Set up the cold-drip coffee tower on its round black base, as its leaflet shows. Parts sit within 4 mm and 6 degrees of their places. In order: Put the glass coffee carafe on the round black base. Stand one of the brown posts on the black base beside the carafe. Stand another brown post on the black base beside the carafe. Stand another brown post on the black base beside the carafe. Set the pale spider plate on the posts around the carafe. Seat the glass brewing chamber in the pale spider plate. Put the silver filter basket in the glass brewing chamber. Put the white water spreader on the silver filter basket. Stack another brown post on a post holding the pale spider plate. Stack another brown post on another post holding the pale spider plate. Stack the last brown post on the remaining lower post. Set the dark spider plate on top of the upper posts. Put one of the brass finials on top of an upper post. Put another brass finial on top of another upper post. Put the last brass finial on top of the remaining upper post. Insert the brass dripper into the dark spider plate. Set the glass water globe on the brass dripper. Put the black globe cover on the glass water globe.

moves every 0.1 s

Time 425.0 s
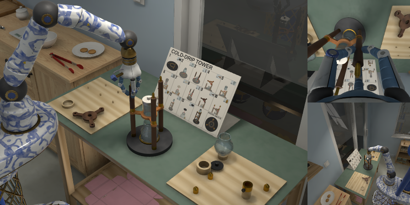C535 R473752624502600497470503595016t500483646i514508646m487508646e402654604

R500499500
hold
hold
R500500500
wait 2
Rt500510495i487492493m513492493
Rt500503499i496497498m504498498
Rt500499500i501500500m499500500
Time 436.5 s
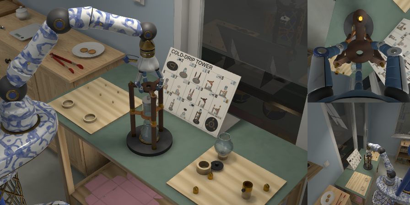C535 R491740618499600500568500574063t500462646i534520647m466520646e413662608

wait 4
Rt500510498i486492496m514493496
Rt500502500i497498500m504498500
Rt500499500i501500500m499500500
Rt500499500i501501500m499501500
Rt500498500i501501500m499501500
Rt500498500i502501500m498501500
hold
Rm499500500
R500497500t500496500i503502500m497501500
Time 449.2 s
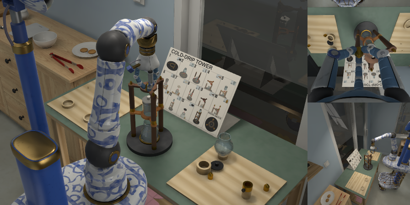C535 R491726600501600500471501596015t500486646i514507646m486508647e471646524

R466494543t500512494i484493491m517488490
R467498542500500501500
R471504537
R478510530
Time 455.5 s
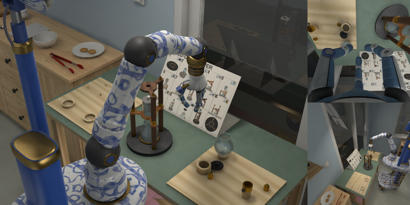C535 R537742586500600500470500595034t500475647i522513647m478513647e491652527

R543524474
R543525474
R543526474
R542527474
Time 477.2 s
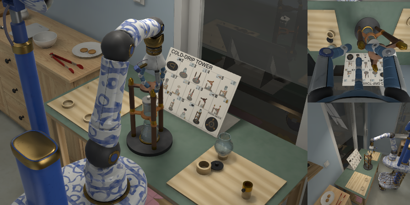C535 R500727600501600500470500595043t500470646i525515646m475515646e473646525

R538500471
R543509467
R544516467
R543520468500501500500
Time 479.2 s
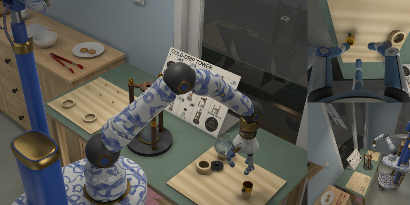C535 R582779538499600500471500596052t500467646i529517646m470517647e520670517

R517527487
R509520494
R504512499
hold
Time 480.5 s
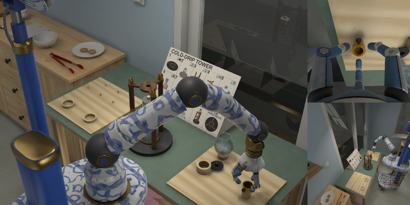C535 R587796535500600500471499596051t500467646i529517646m471517646e528681516

R500509500
Rt500504500i496498500m504498500
Rt500504500i496497500m504498500
R500500500i496497500m504497500
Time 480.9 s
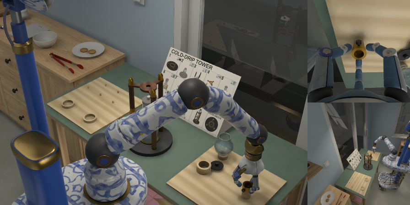C535 R587798535500600500471499596040t500472646i524514646m475514646e529682517

Rt500504500i496498500m504497500
Rt500504501i496498500m500499500
Ri496498500m499501500
Rt500501500i497498499m504498499
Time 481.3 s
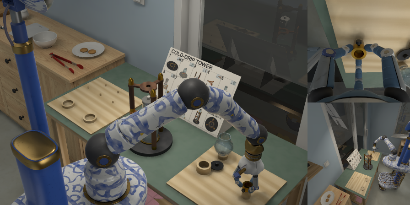C535 R587798534500600501471499596034t500476647i521512647m476513647e529682517

Rt500507496i490494495m513493495
R500499500m511494496
R500492500t500508496i489494494m511494495
R500482500t500509496i487493494m513493494
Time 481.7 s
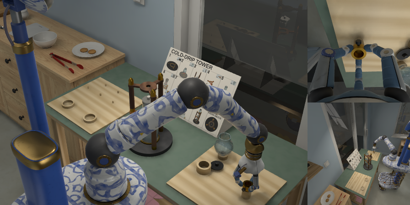C535 R587796535500600501471499596032t500477646i520511646m479512646e529681516

R499469500t500510496i486492494m514492494
R497458502t500511496i485492493
R489452510t500512495i483491492m516491492
R480452520t500514494i482489490m518490491
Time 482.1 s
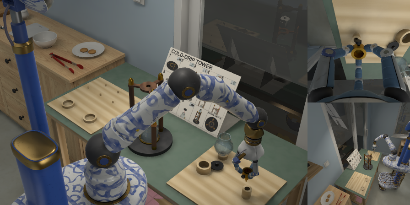C535 R584779537500600501472499596031t500477646i520511646m479512646e522672516

R472457527t500515493i481489489m519489490
R468461530i481489490
R466464532t500515494
R464466533499500501500
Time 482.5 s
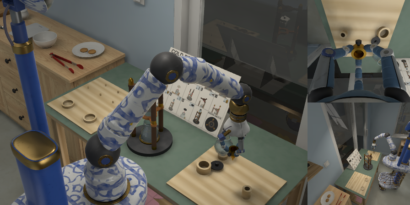C535 R573765548501600501472500596031t500477646i520511646m479511646e509661519

R463468534
R463470534
R461471535
R461472536
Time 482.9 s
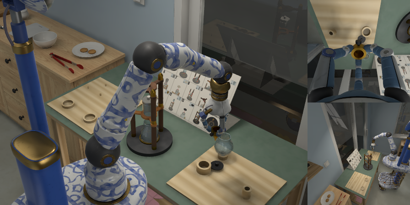C535 R555751563501600500472500596031t500477646i520511646m479511646e496653521

R461472536
R461473536
R461475536
R460476537
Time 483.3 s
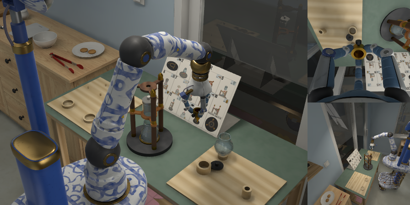C535 R538740578501600500472500596031t500477646i520511646m479511646e487649523

R460476537i482488490
R460477536
R460478537
R460479536
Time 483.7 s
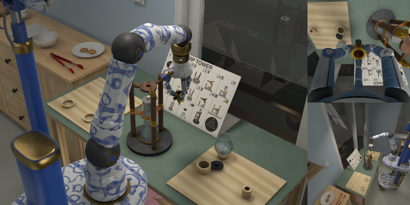C535 R521730593501600500472500596031t500477646i520511646m479511646e481648526

R459481537500499501500
R459482537
R459484538500500501500
R459487537
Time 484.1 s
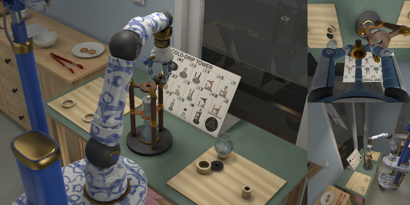C535 R506724607500600500472500596031t500477646i520511646m479511646e478650532

R462493534
R469499528
R479505519
R489508510
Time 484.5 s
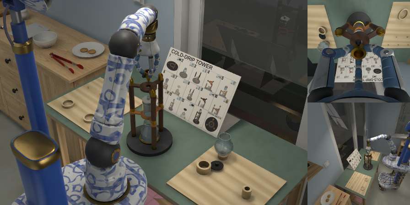C535 R492724619500600500472500596031t500477646i520511646m479511646e477653540

R496505503
hold
hold
hold
Rt500515493i482488490m519490491
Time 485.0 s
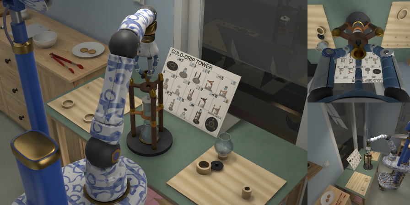C535 R492725620500600500472500596031t500477646i520511646m479511646e477653540

hold
hold
R501501500
R502503500500501500500
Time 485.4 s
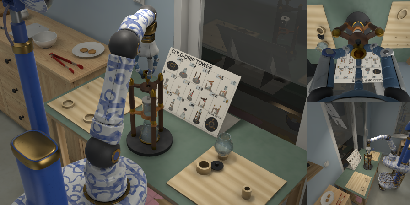C535 R492725620500600500472500596031t500477646i520510646m479512646e477653540

R502504500
R502504500500501500500
R501504499
R500504499
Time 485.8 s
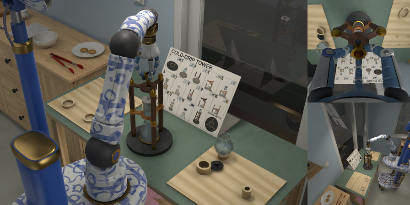C535 R493727620500600500473500596031t500477646i520510646m479512646e477653541

R500504500
R500505500
R500505500
R500505500
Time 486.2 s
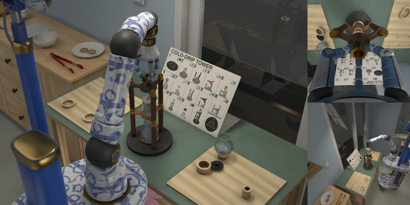C535 R493729620500600500473500596031t500477646i520510646m480512646e478654541

R500505500
R500505499m517489491
R500504499
R500504500
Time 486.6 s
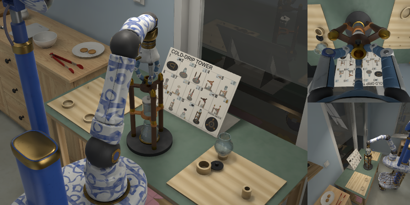C535 R493731620500600500473500596031t500477646i520510646m479511646e478654541

R500504500
R500505500
R500505500
R500505500t501516492
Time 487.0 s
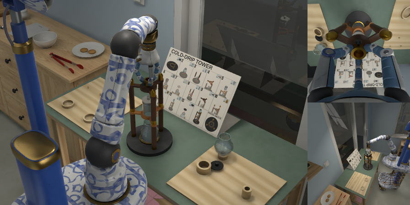C535 R493734620500600500473500596031t500477646i520510646m479511646e478654542

R500504499
R500504499
R500504500
R500505500
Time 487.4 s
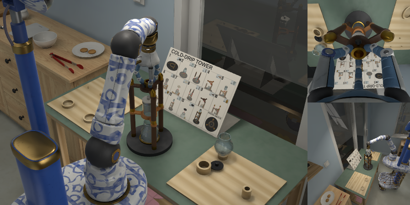C535 R493736620500600500473500596030t500477645i520510646m479511646e478654542

R500504500
R500499500
R500499500
hold
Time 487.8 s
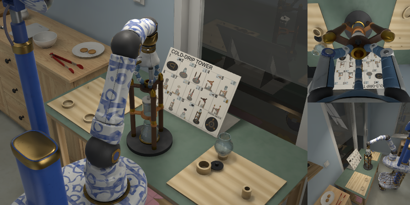C535 R493736620500600500473500596030t500477645i520510646m479511646e478654542

Rt501516493m517490492
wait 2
Rt501514494i483489491m515491493
Rt500507498i492495497m507496498
Rt500499500i500500501m500500501
Ri501500500m499500500
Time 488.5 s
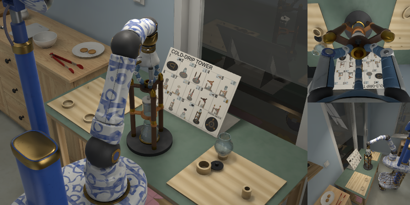C535 R492736620500600500473500596033t500475646i522511647m478512647e478654542

Rt500499499i501501499m499501499
Rt500499499i501501499m499501499
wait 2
Rt500499500i501500500m499501500
R500496500t500496501i504503500m496502500
R500489500t500497501i503502500m498502500
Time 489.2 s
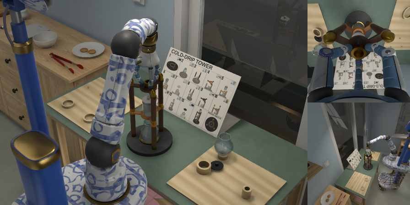C535 R493735620500600500473500596039t500473645i524513646m476514646e478654542

R505481498t500492501i507505501m494504501
R512475495t500488501i510507501m490506501
R525480490
R538490485
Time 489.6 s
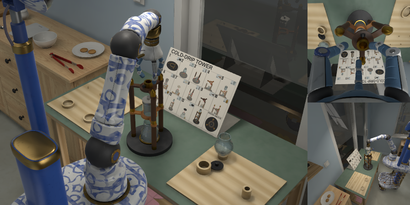C535 R496727618500600500473500596058t500463647i532518647m469518647e479653540

R546501482
R548509481
R548515481
R547519482
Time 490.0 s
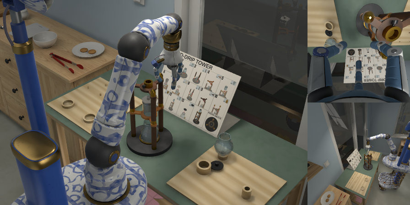C535 R517730610499600500473500596065t500459647i535520647m465520647e485654537

R546521482
R545522482500499499500
R544524482
R544527482
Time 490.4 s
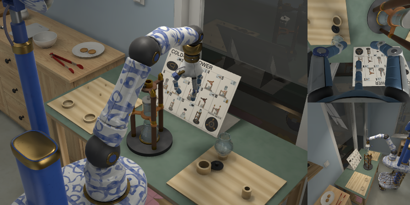C535 R536739603500600500472500596065t500459647i535520647m465520647e493658537

R542528483
R541530484
R539531484
R539533484
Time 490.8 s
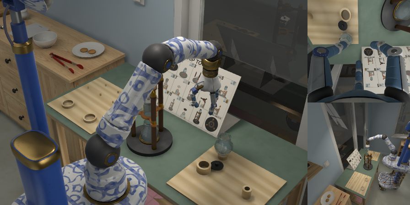C535 R552750597499600499472500596065t500459647i535520647m465520647e504665538

R536536485501499499500
R533538487
R526537489
R519535492
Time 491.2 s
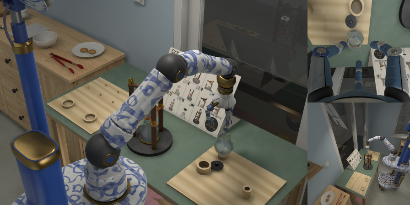C535 R566765591499600500471500596065t500459647i535520647m465520647e514674539

R511526496
R504518498
R500509499500500500500
R500503500
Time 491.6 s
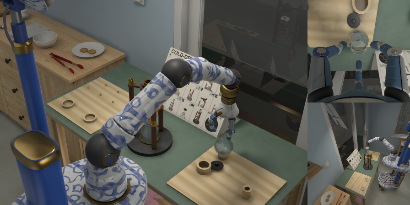C535 R570776590500600500471500596065t500459647i535520647m465520647e517678540

hold
hold
hold
R500504501
R501509502
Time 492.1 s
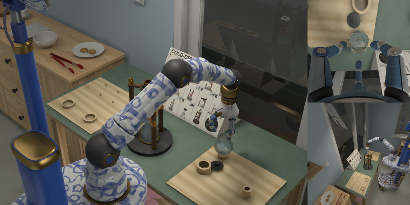C535 R571776590500600500471500596065t500459647i535520647m465520647e517679540

R502514502
R503516503
R502515502
R501513501t500503500i497498500m503498500
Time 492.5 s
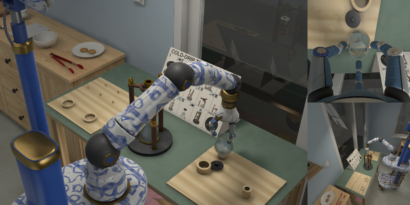C535 R572783591499600500471500596065t500459647i535520647m465520647e519683542

R500508500t500505500i495497500m505497500
R500505500t500505500
Rt500506500i495497500m505497500
R500501500t500506500i495497500m505497500
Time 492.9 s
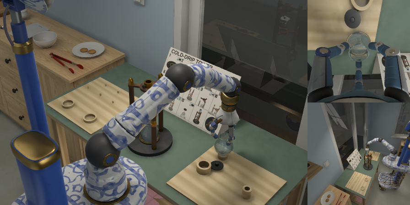C535 R572785591499600500471500596054t500465647i530518647m470517647e520684543

Rt500506500i495497500m505497500
Rt500503500i498499500m505497500
Rt500508497i490494496m510494496
Rt500516494i479488491m520488491
Rt500523490i472484485m528484485
hold
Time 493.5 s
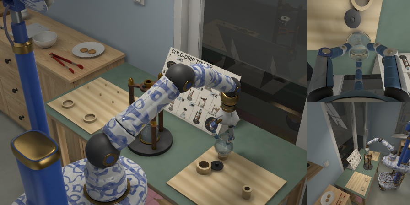C535 R572786591500600500471500596045t500470646i527515646m473515647e520684543

R500498500
R500492500t500521491
R500483500
R498470500
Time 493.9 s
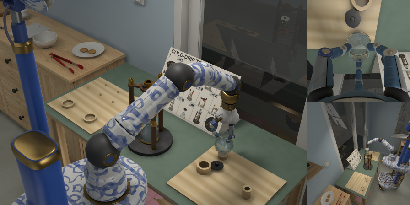C535 R572782591500600500471500596045t500470646i526515646m473515647e519682542

R496457501
R490450503t500520492i473488487
R483448506
R477451509
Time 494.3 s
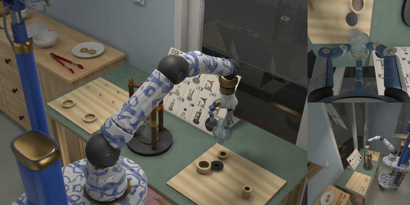C535 R569766592500600500471500596044t500471646i527513646m473516647e513673539

R472453511i472490487m527483485
R468455512
R466457513
R464459514i472490487
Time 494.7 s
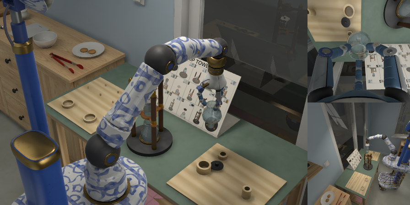C535 R555745597500600500471500596044t500471646i526513646m472516647e503663537

R463460514
R461461515
R461463515
R460464515i473490487
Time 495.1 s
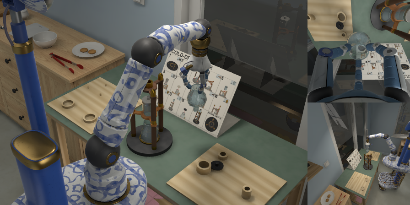C535 R539729603500600500471500596044t500471646i526514646m472516647e493657536

R459465516
R458466516
R457468516
R457470516499499501500i473491488
